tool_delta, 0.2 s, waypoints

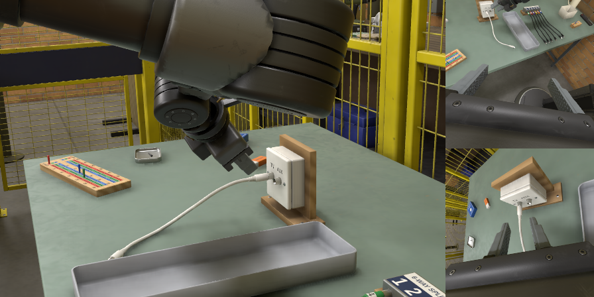R 19 290 926, 38 64 67, 45 50 -74, 36. L -532 92 899, 76 60 -23, -29 0 -96, 110. Camera 419, -1 28 96, 100 4 0

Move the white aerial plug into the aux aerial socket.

R494496527492501514500 L500500500500500500500
